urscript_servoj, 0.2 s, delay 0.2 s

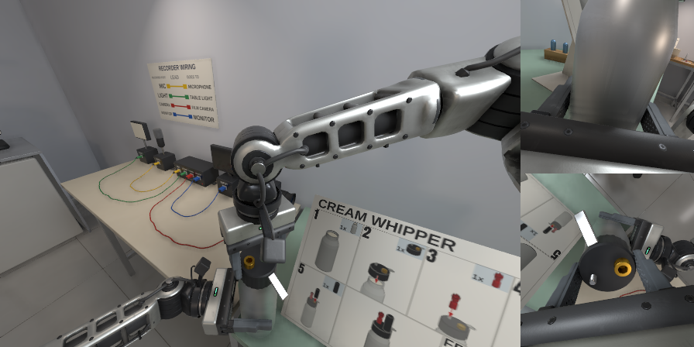R joints 121 20 -108 115 -65 73 68, 334 -32 209, 0 0 -100, -31 95 0, 69. L joints 32 36 -67 96 -35 45 -104, 331 -48 80, -15 -99 1, -99 15 0, 78. Torso joints 477. Base. Camera 130 -11 499, 88 -11 -47, -12 -99 0
servoj([2.1075, 0.3556, -1.8821, 2.0048, -1.1415, 1.2819, 1.1850]) # right
rq_move(95) # right
servoj([0.5624, 0.6216, -1.1717, 1.6812, -0.6190, 0.7794, -1.8226]) # left
rq_move(75) # left
set_torso([0.477])
set_base([0.000, 0.000, 0.0000])

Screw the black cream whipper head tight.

servoj([2.1935, 0.3261, -1.9765, 2.0075, -1.0789, 1.1911, 1.8207]) # right
rq_move(101) # right
servoj([0.5600, 0.6228, -1.1720, 1.6844, -0.6196, 0.7741, -1.8232]) # left
rq_move(98) # left
set_base([0.000, 0.000, 0.0002])
